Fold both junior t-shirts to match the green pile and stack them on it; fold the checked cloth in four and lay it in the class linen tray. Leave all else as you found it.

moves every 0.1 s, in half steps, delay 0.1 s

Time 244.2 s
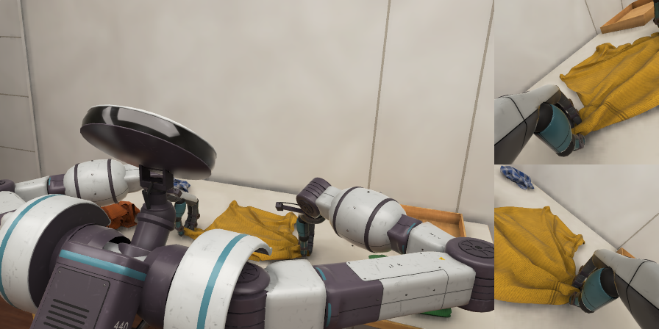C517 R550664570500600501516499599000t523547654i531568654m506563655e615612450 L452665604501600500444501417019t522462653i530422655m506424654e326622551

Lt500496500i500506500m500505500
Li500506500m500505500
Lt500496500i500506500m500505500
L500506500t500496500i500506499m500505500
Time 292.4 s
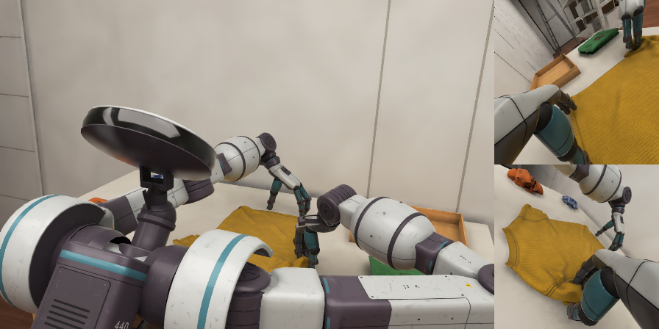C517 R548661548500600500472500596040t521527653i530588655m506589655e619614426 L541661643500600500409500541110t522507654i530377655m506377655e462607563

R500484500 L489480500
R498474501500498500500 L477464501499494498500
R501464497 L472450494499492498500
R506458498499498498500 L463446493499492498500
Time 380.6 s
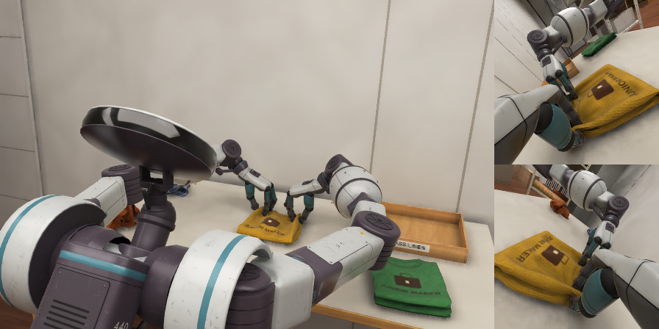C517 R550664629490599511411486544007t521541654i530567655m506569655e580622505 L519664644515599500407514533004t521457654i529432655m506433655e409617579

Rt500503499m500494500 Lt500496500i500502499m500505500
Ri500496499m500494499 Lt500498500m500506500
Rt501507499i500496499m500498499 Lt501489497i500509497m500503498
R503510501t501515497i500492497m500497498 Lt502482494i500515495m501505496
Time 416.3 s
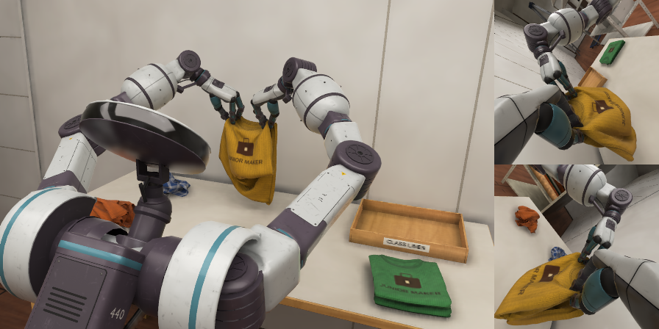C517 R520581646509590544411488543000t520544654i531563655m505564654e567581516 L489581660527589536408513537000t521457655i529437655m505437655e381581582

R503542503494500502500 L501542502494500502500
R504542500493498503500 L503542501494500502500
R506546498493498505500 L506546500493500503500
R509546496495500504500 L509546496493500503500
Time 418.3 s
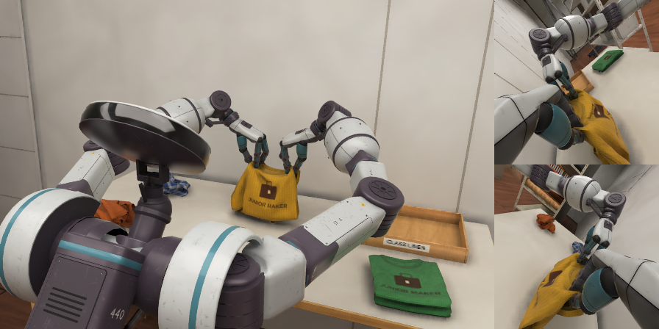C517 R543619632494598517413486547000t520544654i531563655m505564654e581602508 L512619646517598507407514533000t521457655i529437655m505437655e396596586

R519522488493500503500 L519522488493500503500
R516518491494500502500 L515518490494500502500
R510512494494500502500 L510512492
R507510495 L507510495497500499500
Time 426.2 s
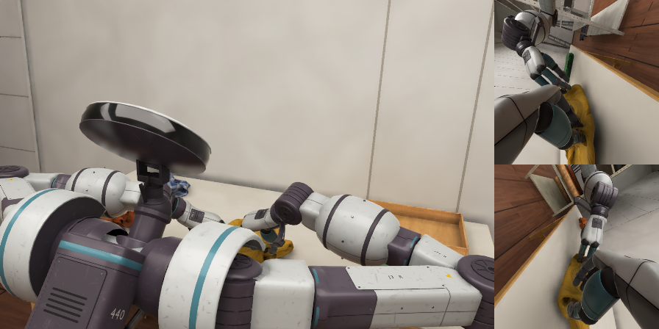C517 R516650548518588544414492550035t521530653i530586654m506586655e615616439 L482656570533570563408509537000t521457655i529437655m505437655e329615564

R525454497480512510500
R525462498480514510500
R526470500480514510500
R527478502480514510500e498478505
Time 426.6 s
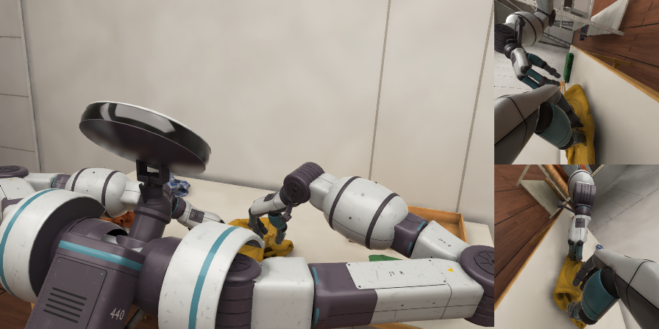C517 R521641547514594530419493559035t521530653i530586654m506586655e615611439 L482656570533570563408509537000t521457655i529437655m505437655e329615564

R532484511480514510500
R536488520482516509500
R539490532484516509500
R541492537484516509500
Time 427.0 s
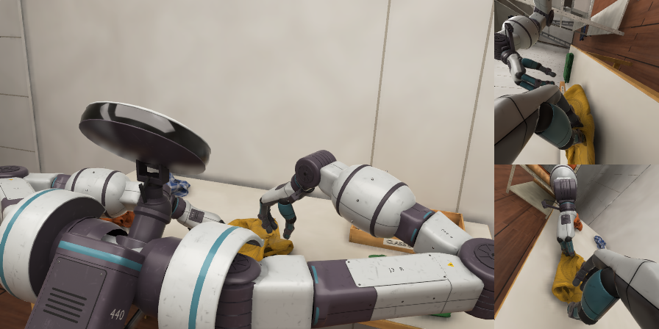C517 R528637548509599515426496568035t521530653i530586654m506586655e615608440 L482656570533570563408509537000t521457655i529437655m505437655e329615564

R538496536486514508500
R529498529491512506500
R515498516496506501500
hold
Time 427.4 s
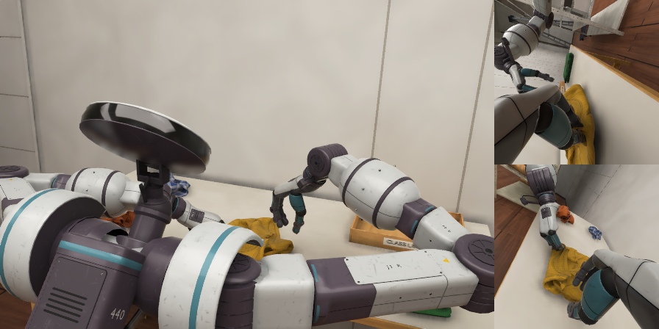C517 R535636555503600504434499575035t521530653i530586654m506586655e614608444 L482656570532570563408509537000t521457655i529437655m505437655e329615564

R500500500
hold
R499500503t500498500i500502500m500502500
R488500518498498501500t500494500i500506500m500506500
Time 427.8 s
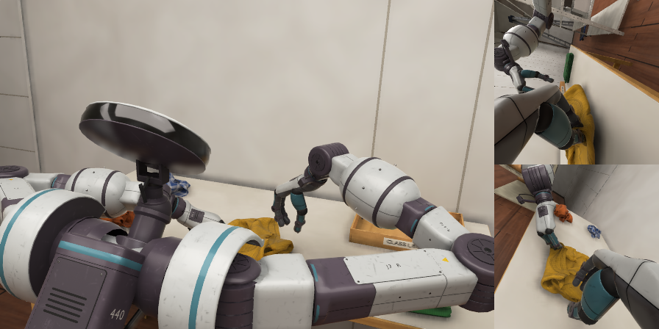C517 R536636556504600504434500576035t521530653i530586654m506586655e614608445 L482656570533570563408509537000t521457655i529437655m505437655e329615564

R477502535497496503500t500493500i500507500m500507500e489494548
R469508551497494503500
R463510558497492503500
R461516554497492503500
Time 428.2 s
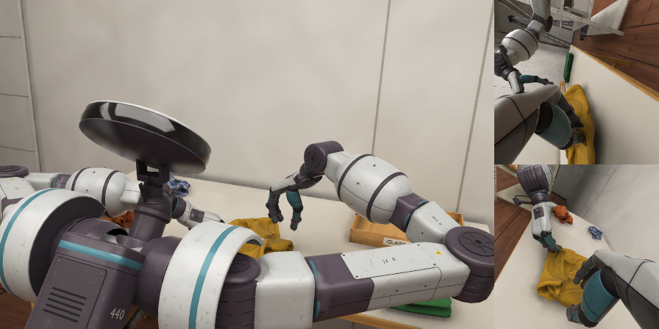C517 R531636563502600502432500574048t521524653i530592654m506592655e612608453 L482656570533570563408509537000t521457655i529437655m505437655e329615564

R464518551499492503500 L500500500501500497500
R466520544500490500500
R468524539500490500500e484506545 L499498498500500500500
R470534533500492500500 L500498500
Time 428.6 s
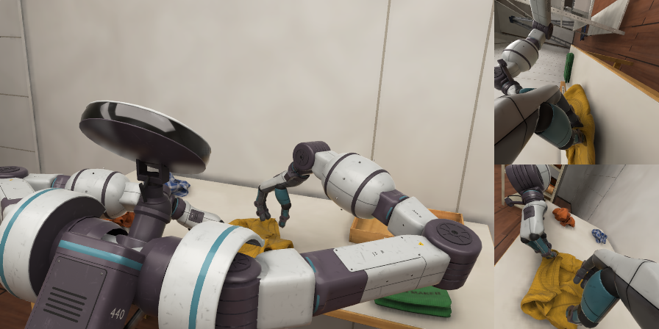C517 R523640574500600500427500569049t521523653i530593654m506593655e607610468 L482656570533570563408510537000t521457655i529437655m505437655e328616563

R473540528501492502500 L500500500
R477544522501494502500
R483538516502496499500
R490522506502496499500
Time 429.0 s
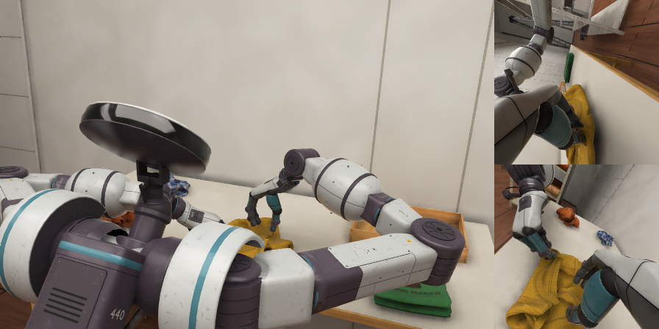C517 R517649580500600499424500565049t521523653i530593654m506593655e604614476 L482656570533570563408510537000t521457655i529437655m505437655e329616564

hold
hold
hold
hold
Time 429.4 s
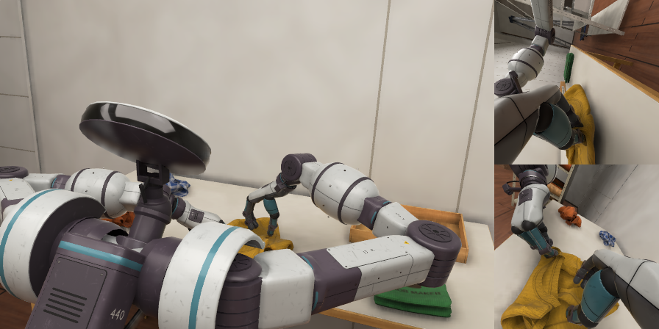C517 R516652581500600500422500563049t521523653i530593654m506593655e604616477 L482656570533570563408510537000t521457655i529437655m505437655e328616564

R498508501
R498518501
R498524501
R497524499
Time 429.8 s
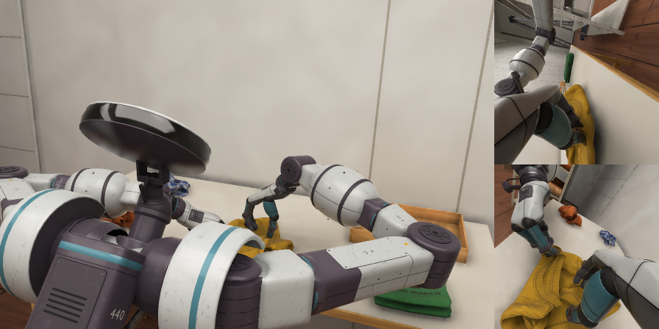C517 R516654581500600500422500563049t521523653i530593654m506593655e603617477 L482656570533570563408510537000t521457655i529437655m505437655e328616563

R496526500e501504497
R496524500
R496522500
R497520499
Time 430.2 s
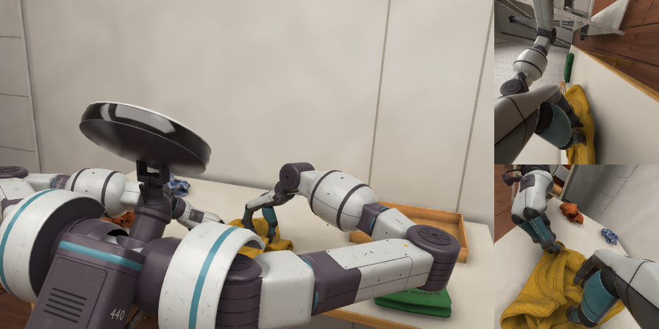C517 R515659581500600500423500563049t521523653i530593654m506593655e603618476 L482656570533570563408510537000t521457655i529437655m505437655e328616564

R498510501
hold
R500500500
hold
hold
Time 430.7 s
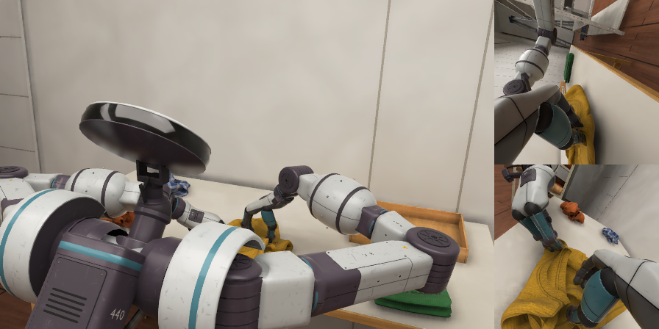C517 R514661581500600500422500563049t521523653i530593654m506593655e603619476 L482656570533570563408510537000t521457655i529437655m505437655e328616564

Rt500502500i500499500m500498500
Rt500505500i500496500m500495500
Rm500495500
Rt500504500i500496500m500495500
Rt500504500i500496500m500494500
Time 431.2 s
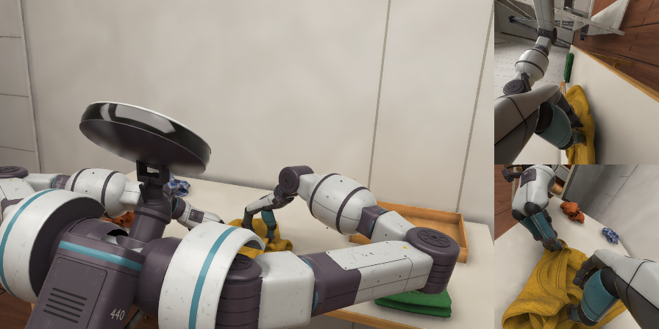C517 R514661581500600500422500563041t521527653i530589654m506588655e603619476 L482656570533570563408510537000t521457655i529437655m505437655e328616564

Ri500496500
Rt500504500i500496500m500494500
Rt500504500i500496500m500494500
Rt500504500i500496500m500494500
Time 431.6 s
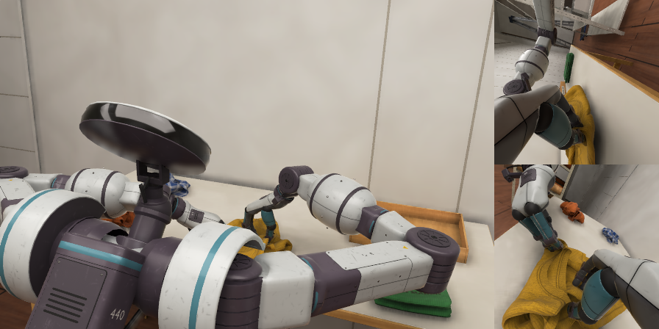C517 R514661581500600500422500563032t521530653i530585654m506582655e603619476 L482656570533570563408510537000t521457655i529437655m505437655e328616564

Rt500504500i500496500m500494499
Rt500504500i500496500m500494499
Rt500505500i500496500m500494500
Rt500505500i500496500
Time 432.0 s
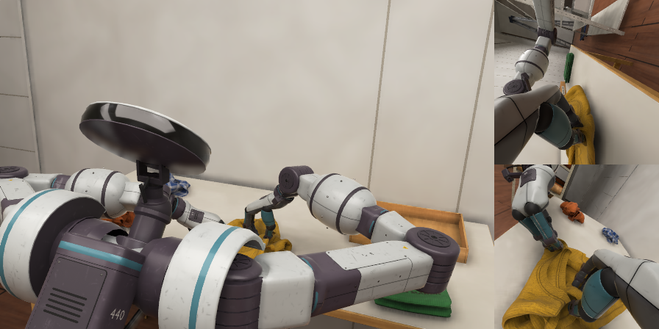C517 R514661581500600500422500563022t521534653i530580654m506575654e603619476 L482656570533570563408510537000t521457655i529437655m505437655e328616564

Rt500505500i500496500m500495500
Rt500505500i500495500m500494500
Rt500505500i500495500m500494500
Rt500506500i500495500m500494500
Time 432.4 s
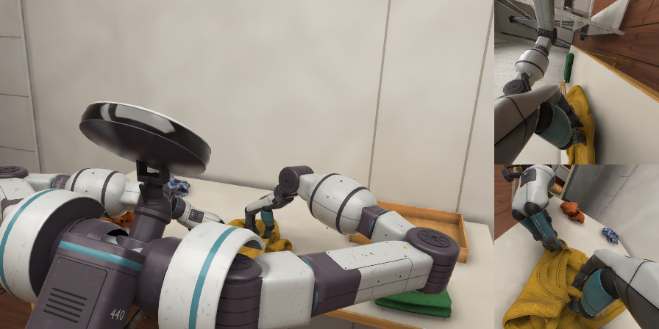C517 R514661581500600500422500563011t522540654i530575655m506569655e603619476 L482656570533570563408510537000t521457655i529437655m505437655e328616564

Rt500506500i500495500m500494499
Rt500506500i500495500m500494499
Rt500507499i500495500
Rt500508499i500494500
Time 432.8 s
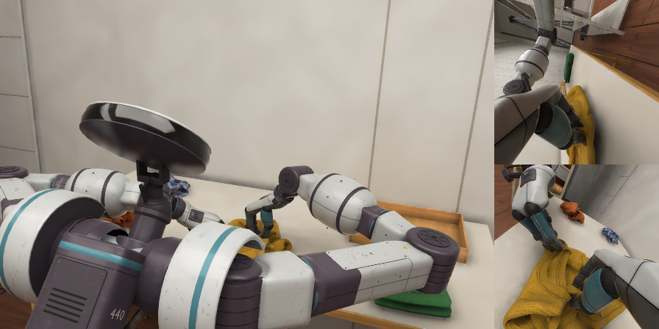C517 R514661581500600500422500563003t521543654i530570655m506564655e603619476 L482656570533570563408510537000t521457655i529437655m505437655e328616564

Rt500503499i500493499
Rt500503499i500492499m500498499
Rt501510497i500494498m500496498
Rt501518495i499491496m501494497
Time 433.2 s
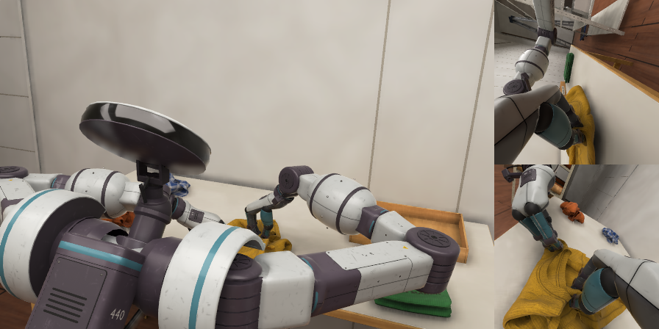C517 R514661581500600500422500563001t521542655i530565656m505563656e603619476 L482656570533570563408510537000t521457655i529437655m505437655e328616564

Rt502525492i499488494m501492496
Rt502525492i499487494m501491496
hold
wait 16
R503490503
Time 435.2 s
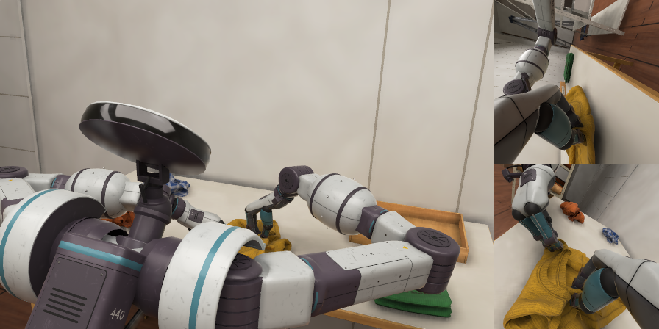C517 R514661581500600500422500563000t521545654i530566655m505564656e603619476 L482656570533570563408510537000t521457655i529437655m505437655e328616564

R507478508
R513468510
R516466513
R517466517
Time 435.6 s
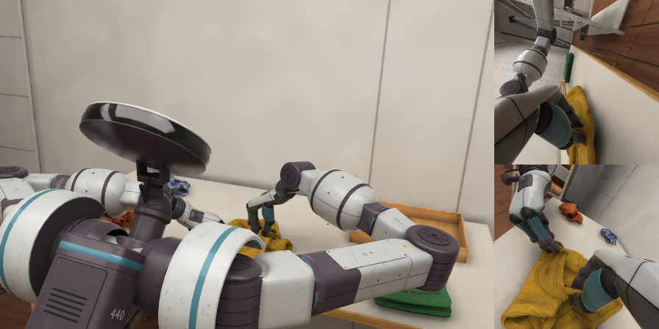C517 R516657582500600500422500563000t521545654i530566655m505564656e603618477 L482656570533570563408510537000t521457655i529437655m505437655e328616564

R518470519
R519472520
R522474521500502500500e497482508
R523476525500506500500
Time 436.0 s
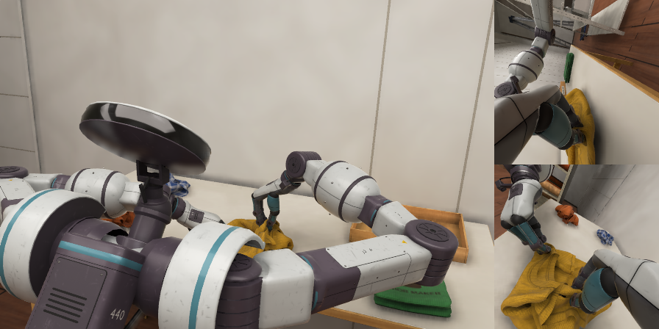C517 R520650586500600500422500563000t521545654i530566655m505564656e602616479 L482656570533570563408510537000t521457655i529437655m505437655e328616564

R524478527500506500500
R523484525499506498500
R519488520
R511492511
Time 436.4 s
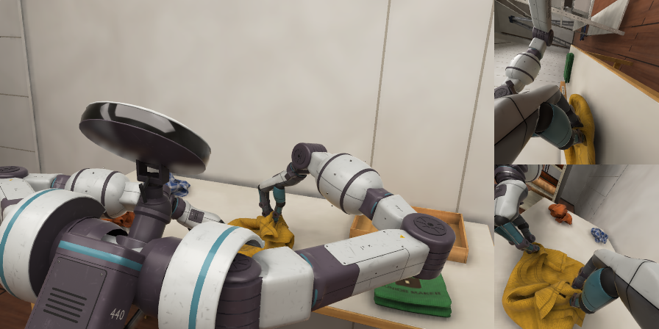C517 R525646592500600499425500566000t521545654i530566655m505564656e601613481 L482656570533570563408510537000t521457655i529437655m505437655e328615563

hold
hold
hold
hold
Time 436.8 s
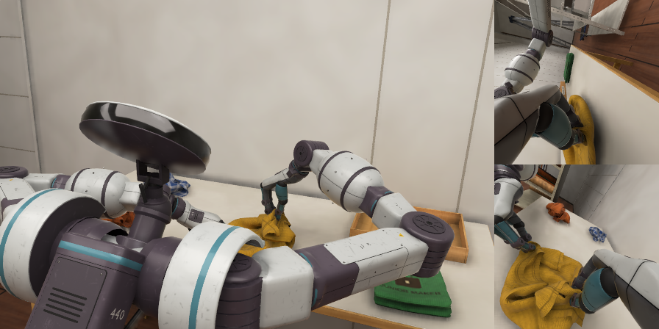C517 R527645593500600500425501567000t521545654i530566655m505564656e601612482 L482656570533570563408510537000t521457655i529437655m505437655e328615563

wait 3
R506490504502502499500
R513478512
R523464519502502499500
R529458523504502499500e497476508
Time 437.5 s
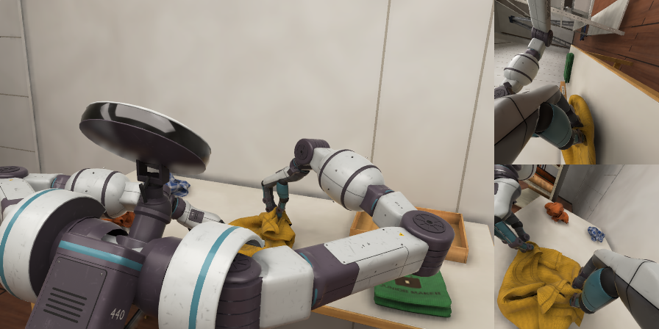C517 R528643594501600500426500567000t521545654i530566655m505564656e601611482 L482656570533570563408510537000t521457655i529437655m505437655e328615563

R532458526505504496500
R535462527505504496500
R535466529503504497500
R537472528503504497500
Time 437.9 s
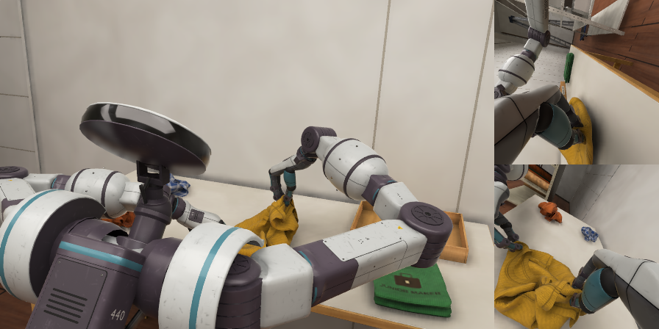C517 R535634600503600503428500569000t521545654i530566655m505564656e600607484 L482656570533570563408510537000t521457655i529437655m505437655e328616564

R535480529505504496500
R536486531505506496500e494486507
R538492530503506497500
R538496530503506497500
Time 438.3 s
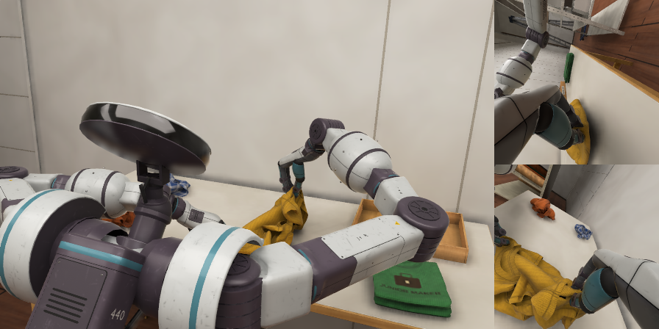C517 R543629607505600505430500571000t521545654i530566655m505564656e599605486 L482656570533570563408510537000t521457655i529437655m505437655e328615564

R539506532503506497500
R539508534505506496500
R539512532505506496500
R541514531505508496500e496498510
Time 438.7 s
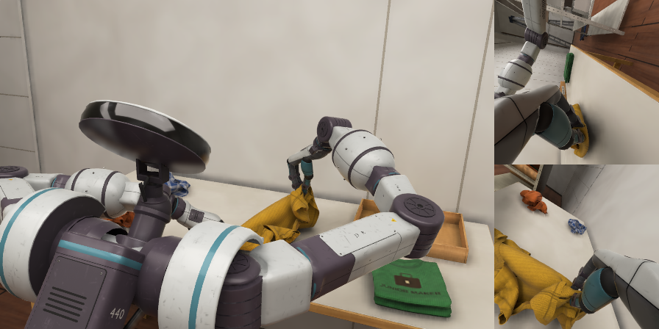C517 R551630614507599507433499574000t521545654i530566655m505564656e597604488 L482656570533570563408510537000t521456655i529437655m505437655e329615563

R541518533503508497500e494498511
R541522531503508497500
R531522524503506497500
R522518517503504497500
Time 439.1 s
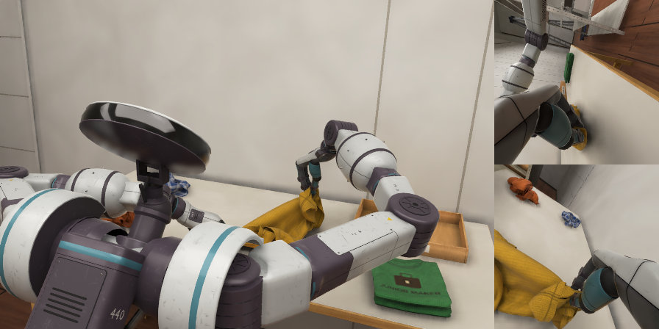C517 R560634621509599508437499578000t521546654i530566655m505563656e595605491 L482656570533570564408510537000t521456654i529436655m505437654e329615564

R513508510
hold
hold
hold
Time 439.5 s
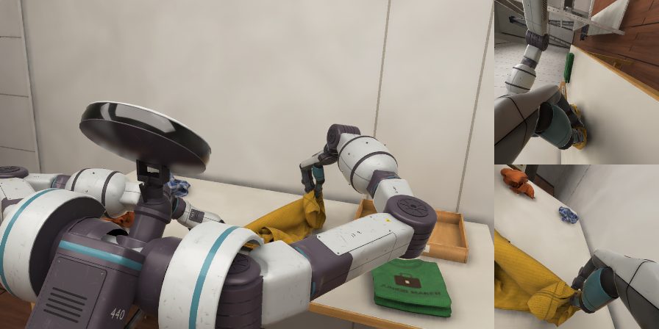C517 R563636623511599509439499579000t521546654i530566655m506563656e595606492 L482656570533570564408510537000t521456654i529436655m505437654e329616564

R500498500
hold
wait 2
R501500502
R503504503
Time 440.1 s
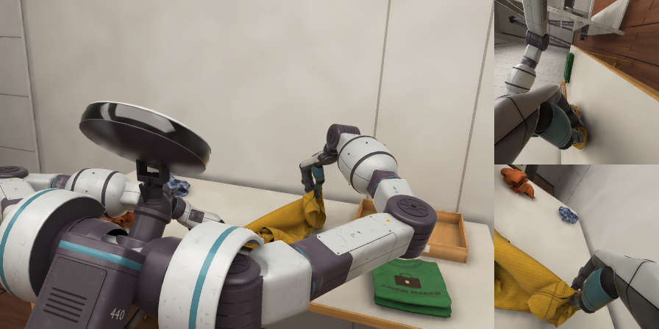C517 R563636623511599509439499579000t521546654i530566655m506563656e595606491 L482656570533570564408510537000t521456654i529436655m505437654e329616564

R504508505499502498500
R507508506
R505506507
R506506504
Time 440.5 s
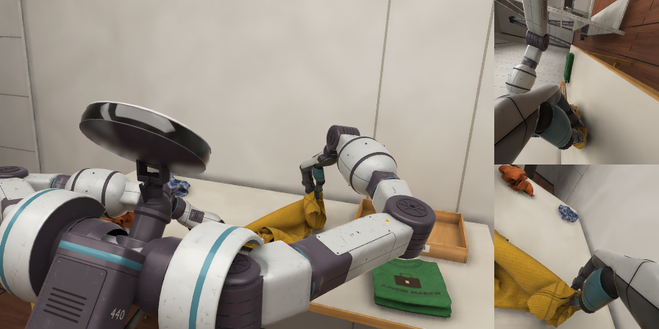C517 R564638624512599509439500580000t521546654i530566655m506563656e594607492 L482656570533570564408510537000t521456654i529436655m505437654e329616564

R506508504502502499500
R507508506
R507508506
R507508506
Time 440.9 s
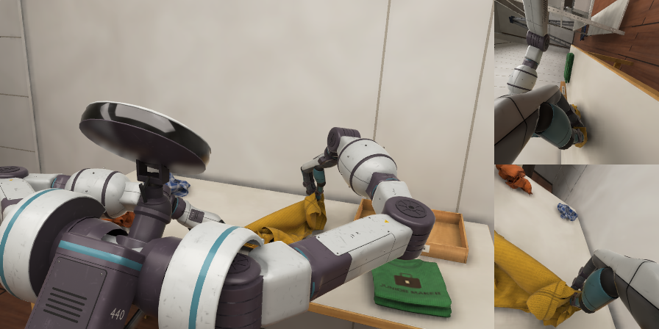C517 R565640625512599509440499580000t521546654i530566655m506563656e594608493 L482656570533570564408510537000t521456654i529436655m505437654e329616564

R507510506
R506510504
R506508504501502497500
R507506506
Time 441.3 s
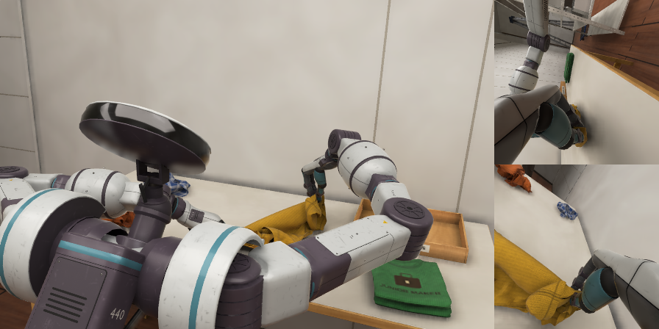C517 R566642626512599509440499580000t521546654i530566655m506563656e594609493 L482656570533570564408510537000t521456654i529436655m505437654e329616564

R507506506
R507508506
R507508506500502500500
R507508506
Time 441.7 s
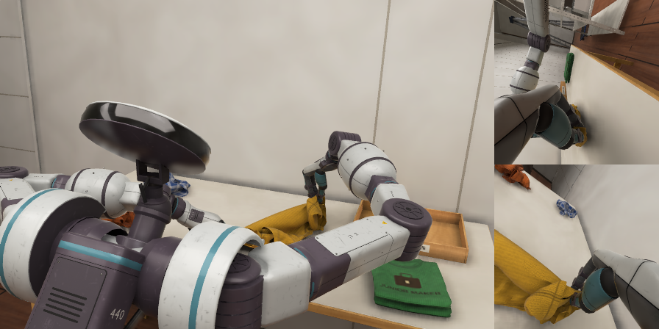C517 R567643627512599509441500581000t521546654i530566655m506563656e593610494 L482656570533570564408510537000t521456654i529436655m505437654e329616564

R507508506
R507508506501502497500
R499496498502500499500 L500500500500500500500
hold
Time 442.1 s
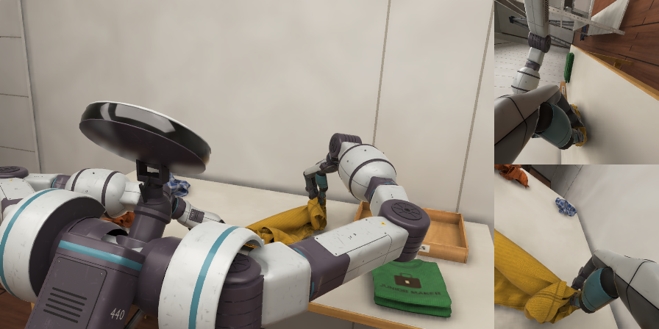C517 R568645629513599509442500581000t521546654i530566655m506563656e593610495 L482656570533570564408510537000t521456654i529435655m505437654e329616564

hold
hold
hold
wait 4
R501514497499500498500
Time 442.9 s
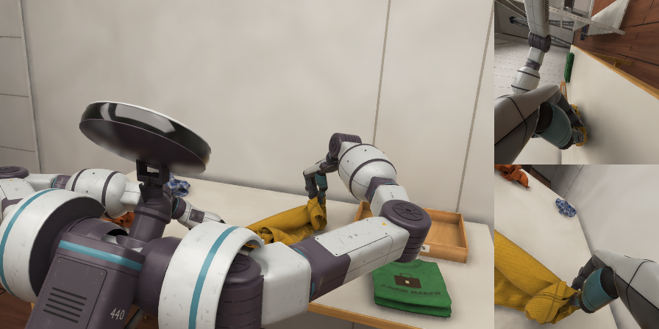C517 R568644628512599510442499581000t521546654i530566655m506563656e593610494 L482656570533569564408510537000t521456654i529436655m505437654e329616564

R499532496
R498540494498500501500
R496540495
R496538495
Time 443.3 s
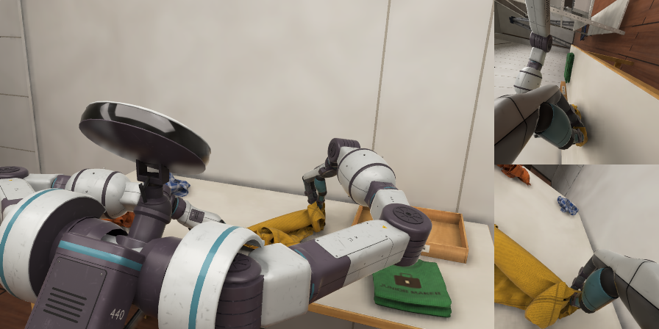C517 R567650627512599509442500581000t521546654i530566655m506563656e594613493 L482656570533570564408510537000t521456654i529436655m505437654e329616564

R495538493498500501500
R498524494
hold
hold
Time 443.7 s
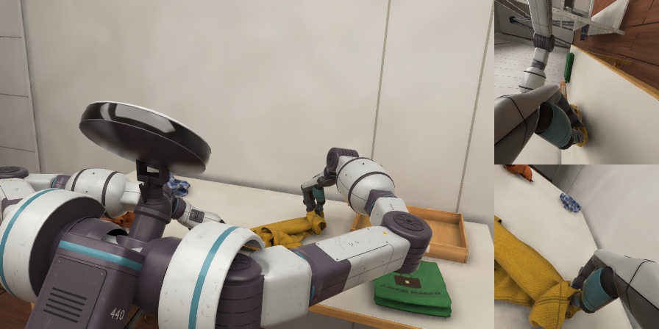C517 R566657626512599508442501581000t521546654i530566655m506563656e594617492 L482656570533570564408510537000t521456654i529436655m505437654e329616564

R500500500
Ri499487495m501492496
R500498500t502513495i499495497m500500497
R500496500t501495498i499511500m500514500
R500492500t500483499i499520500m500519499
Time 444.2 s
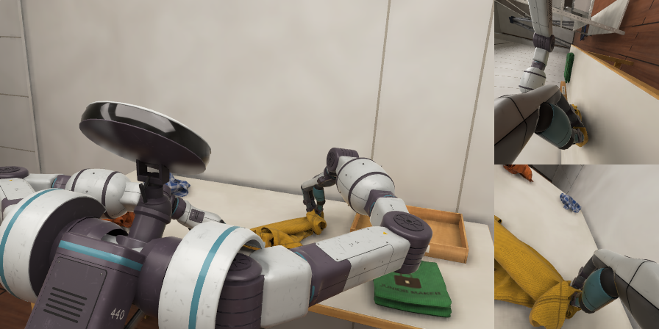C517 R566657626512599508442501581000t521547654i530567655m505564655e594617492 L482656570533570564408510537000t521456654i529436655m505437654e329616564

R502490499t500479500i500520500m501524500e501488502
R500490500i500515500m500515500
R500492500t500494500i500506500
R500492500
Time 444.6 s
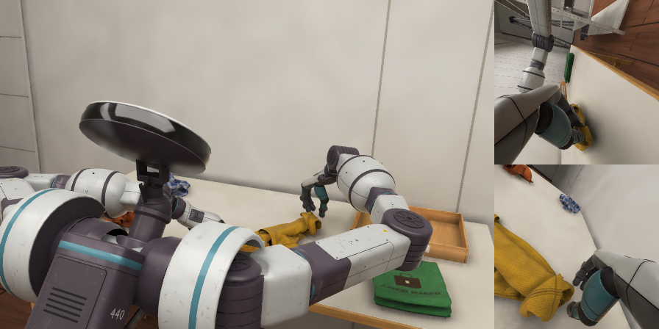C517 R566655626512599508442501581040t521528653i530588655m506588655e594615492 L482656570533570564408510537000t521456654i529436655m505437654e329616564

R500492500
R497492499
R497492499
R500492500
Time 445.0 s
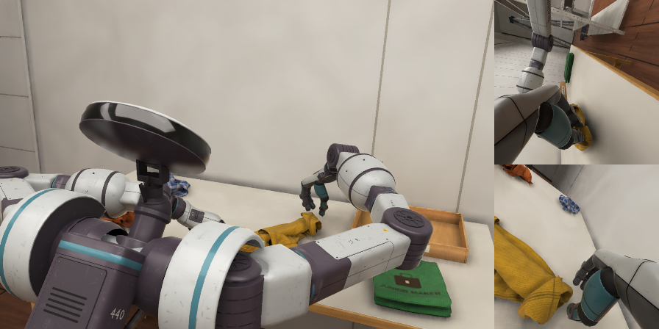C517 R566653626512599508442501581040t521528653i530589655m506589655e594614493 L482656570533570564408510537000t521456654i529436655m505437654e329616564

R500494500
hold
hold
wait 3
R504476499499500503500
